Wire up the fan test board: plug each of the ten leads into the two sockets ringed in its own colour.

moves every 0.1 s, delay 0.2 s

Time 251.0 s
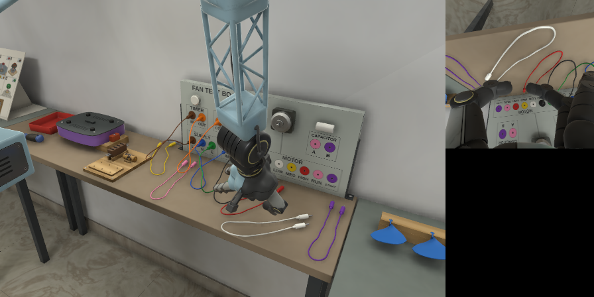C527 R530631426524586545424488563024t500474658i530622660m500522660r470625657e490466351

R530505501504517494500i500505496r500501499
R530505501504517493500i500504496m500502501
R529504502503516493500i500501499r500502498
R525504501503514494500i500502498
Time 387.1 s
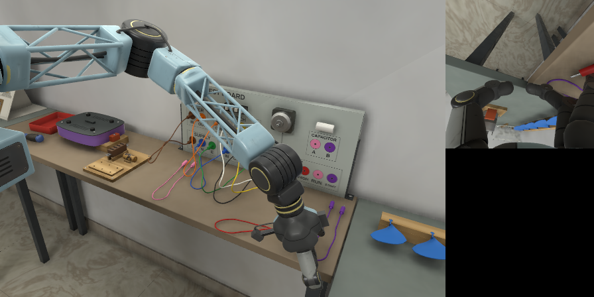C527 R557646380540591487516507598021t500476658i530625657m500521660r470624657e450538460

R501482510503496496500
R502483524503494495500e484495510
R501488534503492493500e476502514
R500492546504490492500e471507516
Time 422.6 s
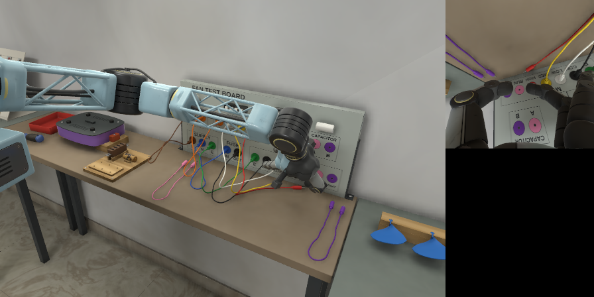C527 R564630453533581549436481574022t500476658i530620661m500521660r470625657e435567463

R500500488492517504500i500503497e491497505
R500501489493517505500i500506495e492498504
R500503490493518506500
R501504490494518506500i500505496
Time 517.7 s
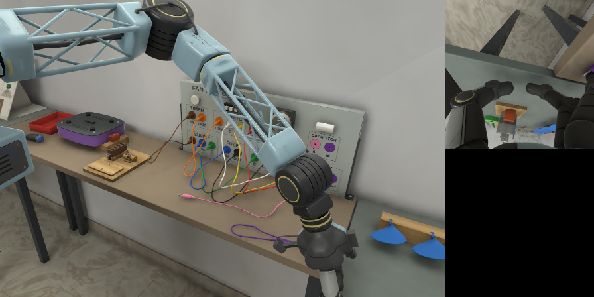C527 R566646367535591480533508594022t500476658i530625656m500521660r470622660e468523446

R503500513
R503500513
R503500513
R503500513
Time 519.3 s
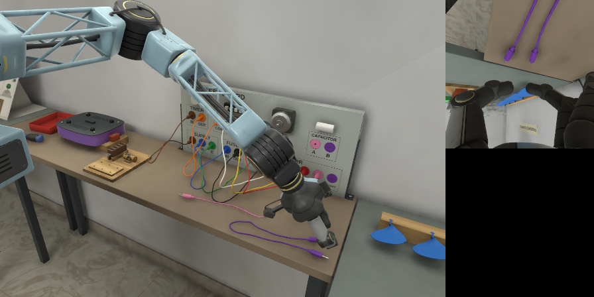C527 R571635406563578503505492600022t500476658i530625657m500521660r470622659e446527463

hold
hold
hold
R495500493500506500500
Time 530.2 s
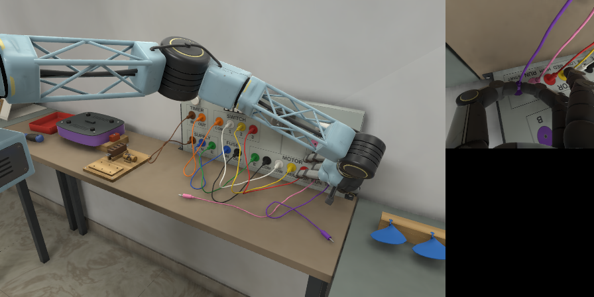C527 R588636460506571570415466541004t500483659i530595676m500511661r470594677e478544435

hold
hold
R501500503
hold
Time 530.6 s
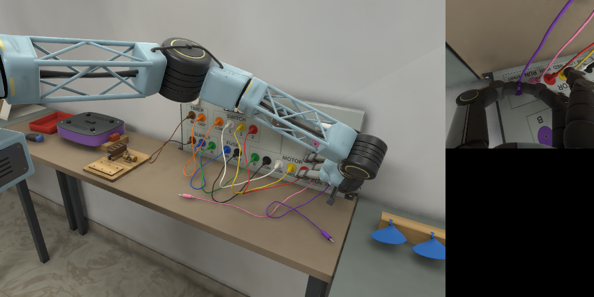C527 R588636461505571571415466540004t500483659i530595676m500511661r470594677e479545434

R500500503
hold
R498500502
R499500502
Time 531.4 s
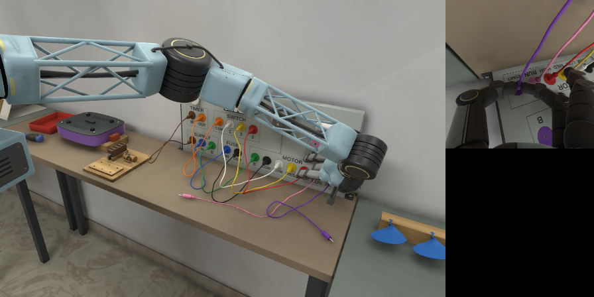C527 R588636461505571571415466540004t500483659i530595676m500511662r470594677e479545434

R499500502t500516490m500474482
R499500500t500506497m500490495
R498501498501499499500t500499500m500500501
R497502497501497499500m500501500
R496505496502496499500t500499500
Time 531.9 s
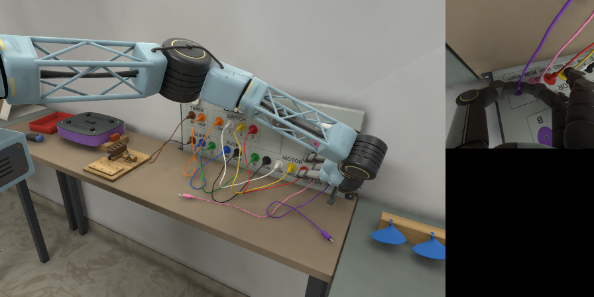C527 R588636461505570571415466539004t500483659i530595676m500511662r470594677e479545434

R496505496502496499500t500499499m500502499
R496506497t500497500m500504500
R497504500t500494499i500510495m500508499r500510495
Rt500496500i500517491m500506499r500517491
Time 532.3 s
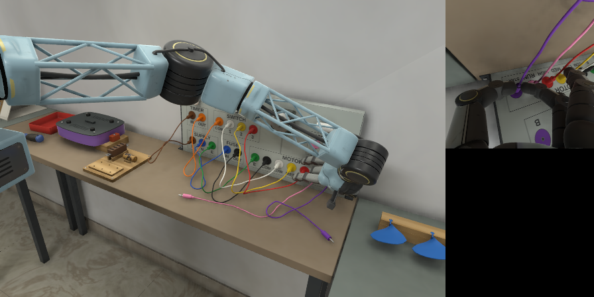C527 R586638460502569573412466535007t500482659i530595676m500512662r470594677e480546433

Rt500499500i500520488r500520488
Rt500505499i500521485m500496499r500522485
Rt500507499m500494499
Rt500506500
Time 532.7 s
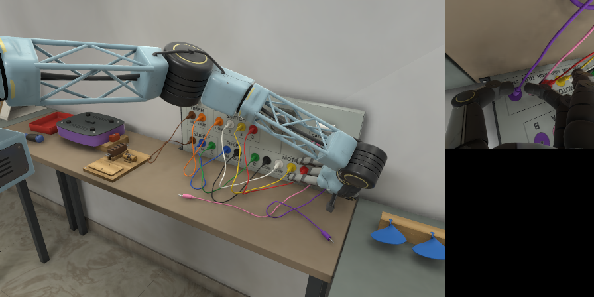C527 R586639460502568573412466534018t500478658i530611668m500519661r470610668e480547433

Rt500504500m500495500
Rt500498500m500495500
Rm500495500
Rt500503498i500499501m500495497r500499501
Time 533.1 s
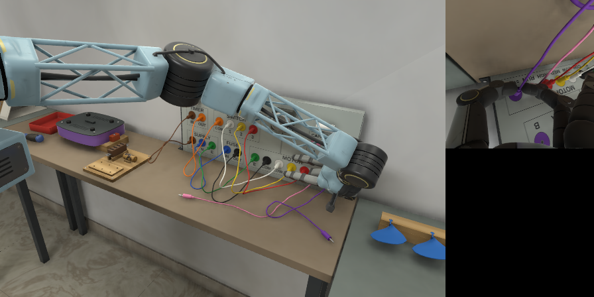C527 R586639460502568573412466534006t500484658i530624657m500513660r470624657e480547433

Rt500508496i500495504m500491494r500493506
Rt500512495i500492507m500487492
Rt500512494i500493506m500487492r500492506
Ri500492506m500486492r500492506
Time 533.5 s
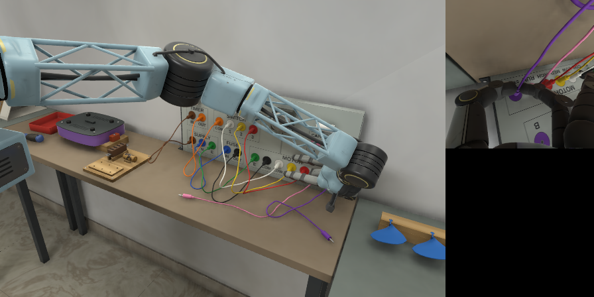C527 R586639460502568573412467534002t500483658i530623659m500509659r470622659e480547433

R500499500t500511494i500491506r500492506
Ri500493505r500492505
R501499502t500511494i500492505m500485492r500492505
R501499503i500492505m500485491r500492505
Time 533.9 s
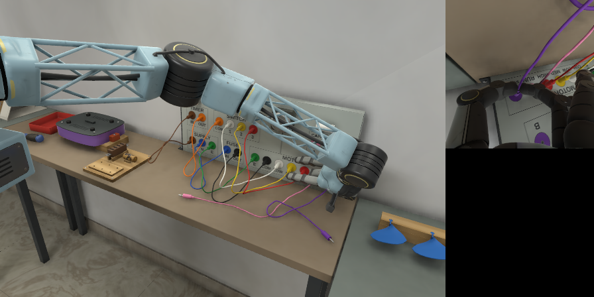C527 R586639460502569573412466534000t500485658i530611668m500508659r470611668e480547432

R501499505r500492505
R501499507i500495503r500492504
R502498509
R503498510
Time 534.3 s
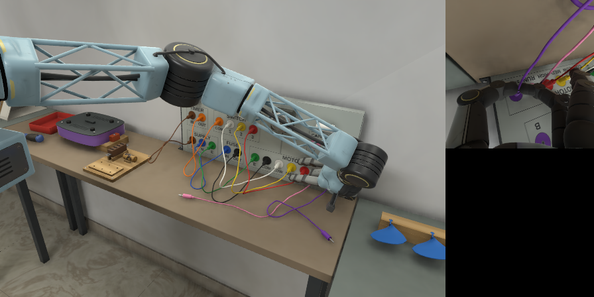C527 R586639460502569573412466534000t500485658i530604672m500508659r470603673e480547432

R503499511t500511494r500497501
R503499512
R502499514
R500499514
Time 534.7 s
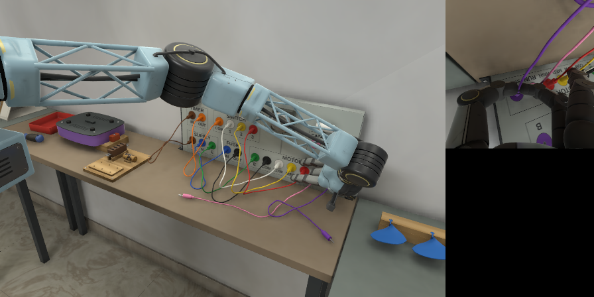C527 R587639461502569573413466535000t500486657i530601674m500508658r470596676e480547432

hold
R500499511
hold
hold
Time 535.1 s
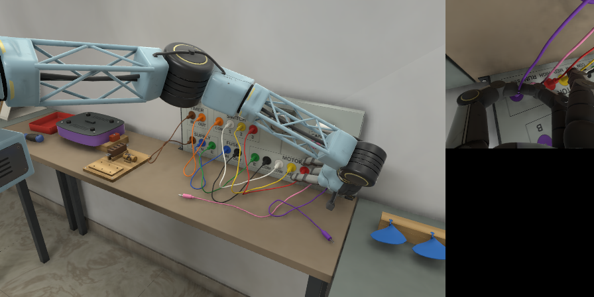C527 R587640462503569573413466535000t500486656i530601674m500508658r470595676e480547432

hold
R500498508m500485493
R500498507t500506497i500505497m500491495r500507497
R500498505t500498500i500513492m500502500r500517491
R499498504t500491502i500521485m500512502r500522487
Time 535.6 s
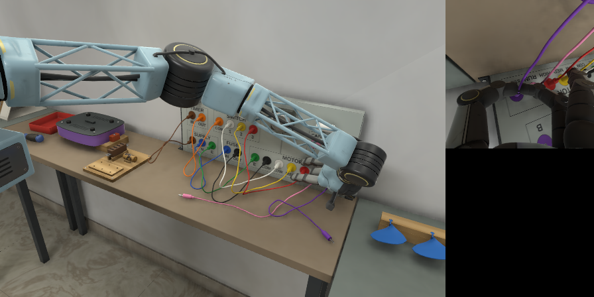C527 R587639462503568573413466535000t500486656i530601674m500508658r470595676e480547432

R499499502t500491502i500517487m500513503r500518488
R499499500t500491502m500511502r500514489
R499499496t500493501i500506495m500505500
R499496492500499500500t500497500m500501500
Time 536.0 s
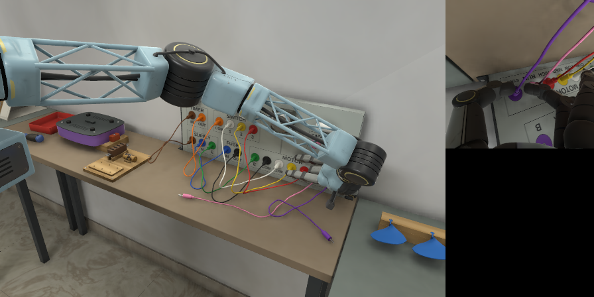C527 R587639463502568573412466534017t500478658i530621660m500519660r470618663e480547432

R498492488t500501500
R498488486499498500500r500501499
R496486483496495500500
R494485482493491499500
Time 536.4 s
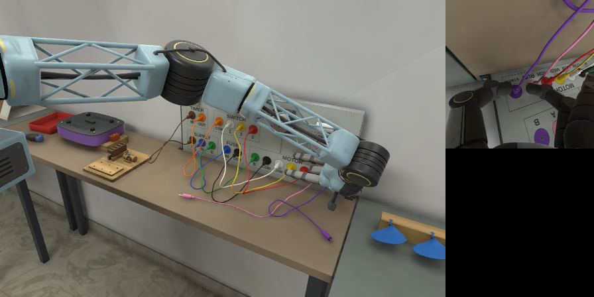C527 R586637459502568573412467533023t500475658i530625657m500522660r470624657e481546432

R493484481491487499500
R492485481489485499500e501501498
R493487481488485498500e501501499
R492490482488484498500e500501499
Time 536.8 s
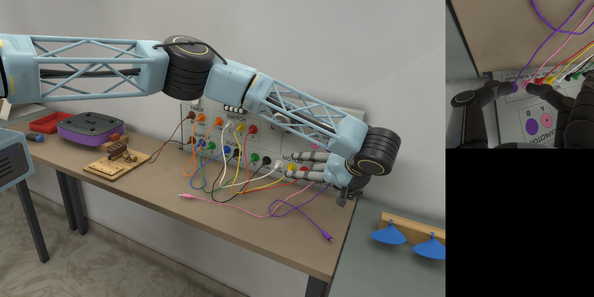C527 R584631451493575566407471524022t500476658i530625657m500522660r470624657e481543432

R492492484489484498500
R491496484489484497500
R491500486490484496500
R489502488490484496500
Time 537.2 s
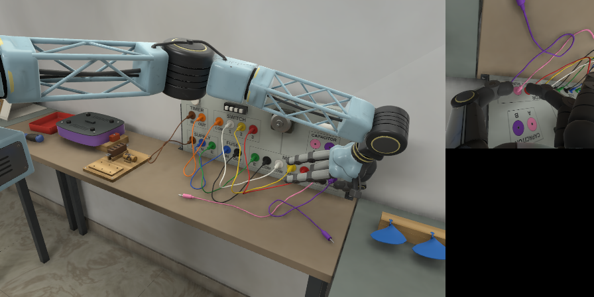C527 R581627443483585550403477507022t500476658i530625657m500522660r470624657e481543431

R490504489490484496500
R490506489490484496500
R489509490491484495500
R488510491491484494500
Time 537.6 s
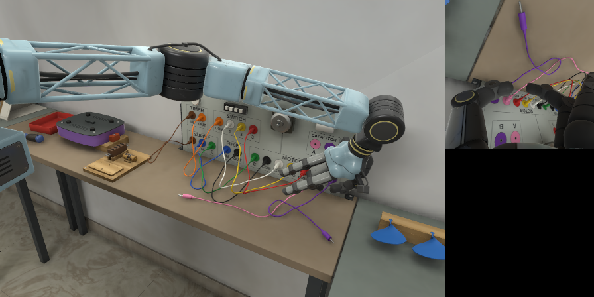C527 R576628438479592534402483487022t500476658i530625657m500522660r470624657e479546434

R488511491491484494500
R488511491491484494500e481520516
R490510491492485494500
R491509493494487494500
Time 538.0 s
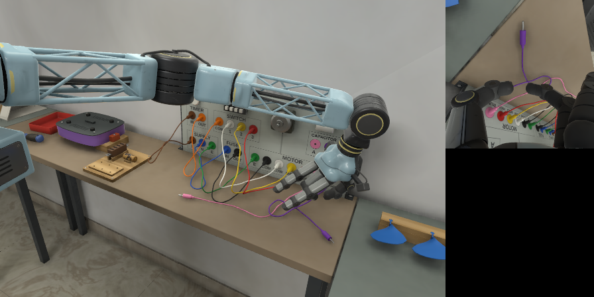C527 R572633433481597518406488467022t500476658i530625657m500522660r470624657e472551440

R494505496496492496500
hold
hold
hold
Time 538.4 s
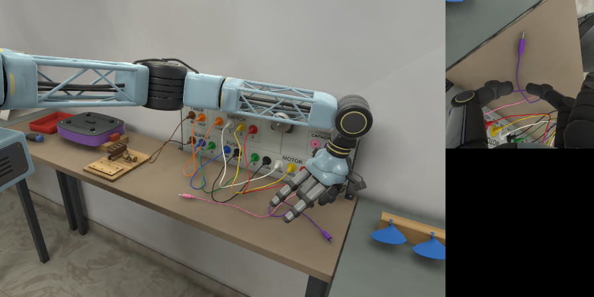C527 R569636431486599508412491454022t500476658i530625657m500522660r470624657e465557446

R501510497500502500500
R502520494500505500500
R503527492500506500500
R503524493500506500500
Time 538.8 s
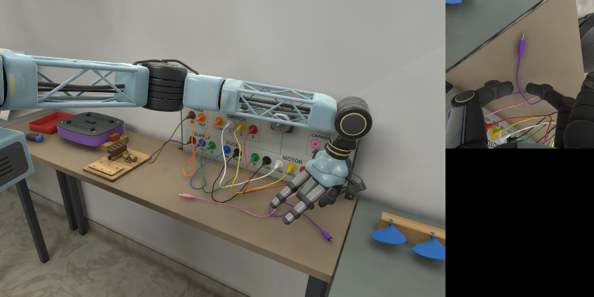C527 R569638430486599508411491455022t500476658i530625657m500522660r470624657e465558445

R501521495
R500517497
R500514499
R500511500
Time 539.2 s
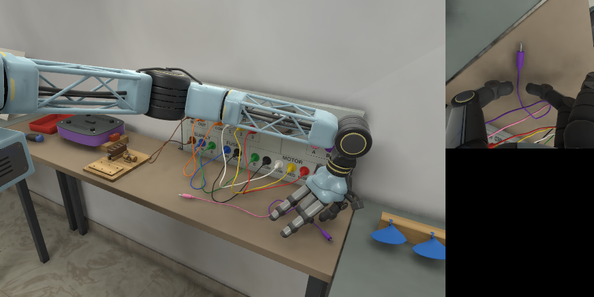C527 R570648427486599509408491461022t500476658i530625657m500522660r470624657e467562443

R500507500
hold
R499503500500501500500
Rm500498500
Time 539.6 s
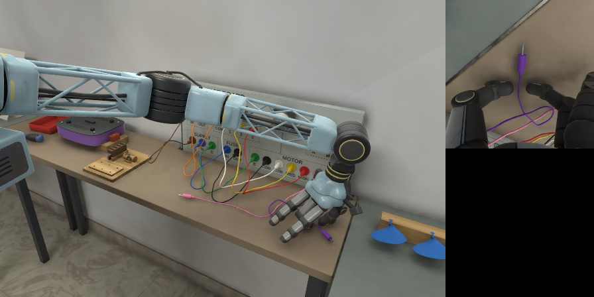C527 R570651428487599509408491461021t500477657i530625657m500522660r470624657e467564442

Rt500503501m500495500
Rm500495500
Rt500503501m500495500
Rt500503501m500495500
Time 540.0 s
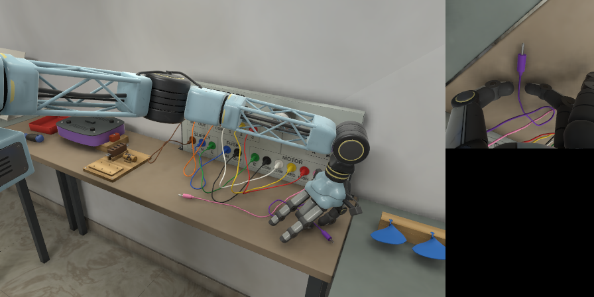C527 R570651428487599509408492462017t500478657i530625657m500519660r470624657e467564442

Rt500503501m500495500
Rt500503501m500495500
Rt500503501m500495500
Rt500503501m500495500
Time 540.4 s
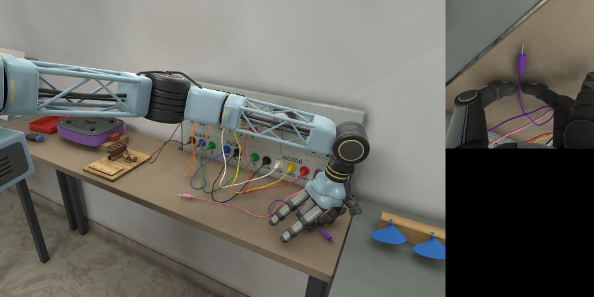C527 R570651428487599509408492462007t500482657i530625657m500513660r470624657e467564442

Rt500503501m500496500
R499501499t500504501m500495500
R499495498500499500500t500504501m500495500
R498488496500497500500t500504501e499499502
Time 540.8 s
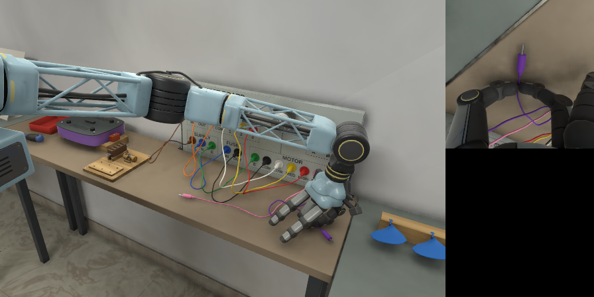C527 R570651428487599509408492462000t500485657i530625657m500507660r470624657e467564442

R496484494500494500500t500505500
R494485490500492501500t500504497i500499501m500491494r500499501
R491490485500488501500t500512492i500496504m500479485r500494505
R489494480500485500500t500518486i500492507m500469475r500493506
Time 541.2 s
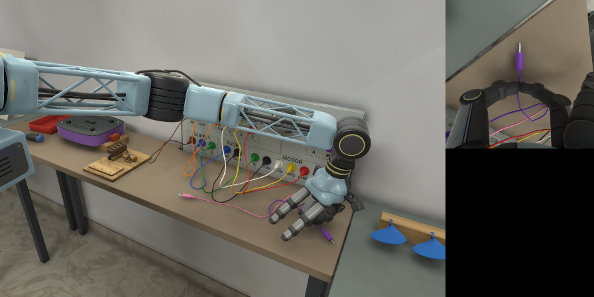C527 R569646426487599508410492457000t500488659i530625657m500507663r470624657e466563443

R487498477500483500500t500520485i500491507m500467472r500492506
R487499477499483500500i500491507r500492506
R487500478499483501500i500492506r500492506
R488500480499484501500i500492505r500492505e495512500
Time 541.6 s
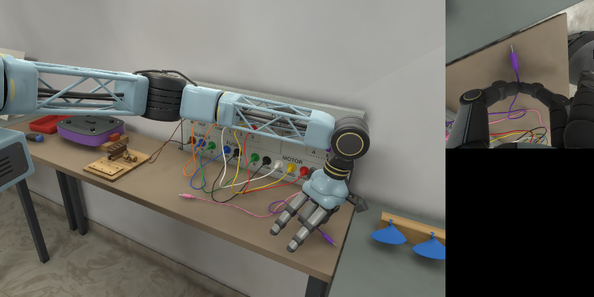C527 R565644417485599505422492439000t500488658i530616664m500506662r470616664e464564444

R489502481500485501500i500492505r500492505
R489504481500486500500i500494504r500492505
R490505483500488500500i500493504r500492505
R491506485499489500500i500495503r500492504
